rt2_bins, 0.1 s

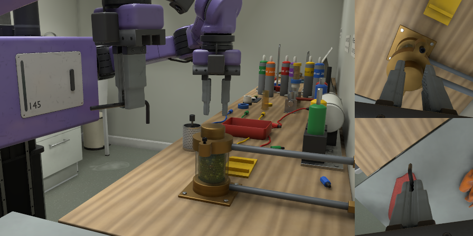R 538 -222 239, 1 2 -100, 96 -29 1, 4. L 540 66 176, 0 0 -100, 93 36 0, 27. Base. Camera 834 -613 323, -48 85 -22, 87 50 0

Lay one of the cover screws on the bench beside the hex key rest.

0 128 128 128 128 128 128 254 129 131 121 128 129 128 209 128 128 128
